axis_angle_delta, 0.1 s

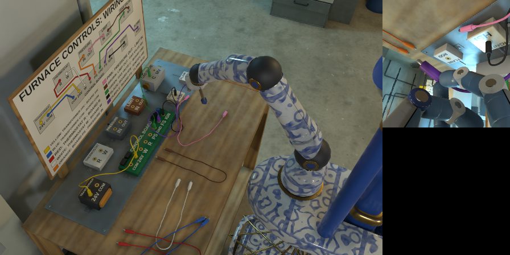R 580 -240 988, 31 -56 -77, 94 30 16, 13, tips 0 28 102, 7 -4 140, -7 -4 140. Base. Camera 127 798 2071, 26 -58 -77, -91 -42 1

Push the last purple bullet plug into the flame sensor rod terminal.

position: 2.7 -3.9 -0.2; rotation: 0.44 -0.84 -0.31 21.0; gripper: 1.8; index: -1.6 -0.2 -1.1; middle: 1.7 -0.2 -1.2
